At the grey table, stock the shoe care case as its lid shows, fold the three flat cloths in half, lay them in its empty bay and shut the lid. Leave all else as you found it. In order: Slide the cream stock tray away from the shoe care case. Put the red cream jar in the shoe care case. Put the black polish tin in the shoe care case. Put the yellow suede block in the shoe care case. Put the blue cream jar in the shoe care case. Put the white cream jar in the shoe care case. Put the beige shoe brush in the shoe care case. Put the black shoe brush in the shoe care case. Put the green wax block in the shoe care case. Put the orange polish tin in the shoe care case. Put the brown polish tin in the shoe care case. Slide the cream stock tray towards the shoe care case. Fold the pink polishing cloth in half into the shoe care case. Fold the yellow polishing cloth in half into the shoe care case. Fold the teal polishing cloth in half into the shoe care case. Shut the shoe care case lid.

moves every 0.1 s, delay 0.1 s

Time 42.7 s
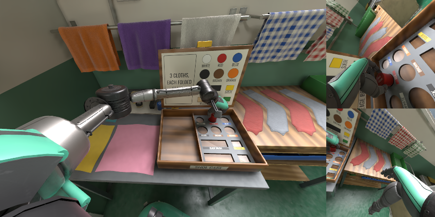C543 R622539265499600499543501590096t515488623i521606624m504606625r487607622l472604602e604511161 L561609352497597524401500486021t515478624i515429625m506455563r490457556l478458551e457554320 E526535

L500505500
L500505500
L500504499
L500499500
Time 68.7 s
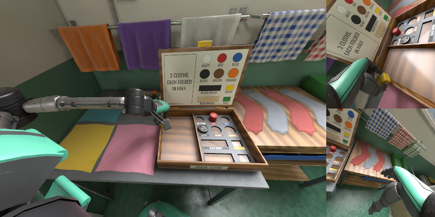C543 R622539265499600499543501590096t515488623i521606624m504606625r487607622l472604602e604511161 L493594332488598516437505423013t515473624i516435625m507455563r490457556l478458551e398542302 E526535

L538500484499489500500
L539500486499490501500
L540500489500490501500t502488497
L543500490501490500500
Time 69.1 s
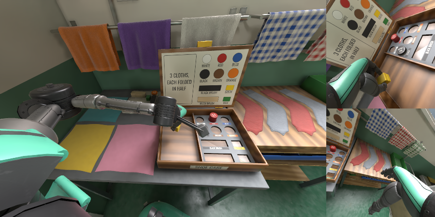C543 R622539265499600499543501590096t515488623i521606624m504606625r487607622l472604602e604511161 L510594325486598513451504413013t515473624i516435625m507455563r490457556l478458551e421548316 E526535

L546500491501491500500e562507511
L549500491500492500500e563504505
L550501491500492500500e562504500
L551502491500492500500e560505494
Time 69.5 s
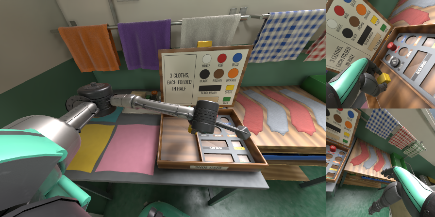C543 R622539265499600499543501590096t515488623i521606624m504606625r487607622l472604602e604511161 L529595321484598511463505407013t516473624i516435625m507455563r490457556l478458551e447552321 E526535

L550502492500491500500e558504489
L549502493500491499500e554495487
L546503493501492499500e550489485
L543503494501492499500e546491482
